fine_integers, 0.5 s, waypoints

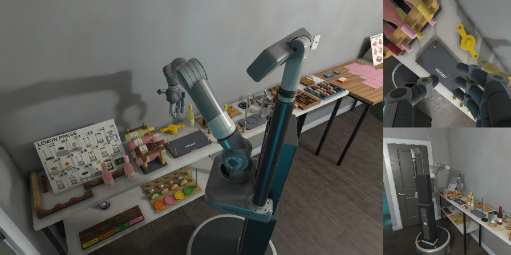R 473 -373 1056, 0 -7 -100, 1 -100 7, 32, tips 0 -29 176, 30 27 178, 0 27 178, -30 27 178. Base. Camera 22 782 1906, 23 -75 -62, -96 -28 -1
47306,-37263,105552,30754,104,45,3238,0,-2909,17591,3034,2667,17802,0,2659,17778,-3034,2667,17794,0,0,0

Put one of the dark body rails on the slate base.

47304,-37235,105555,30745,101,49,3282,0,-3001,17587,3034,2704,17812,0,2631,17806,-3034,2704,17804,4431,682,3168
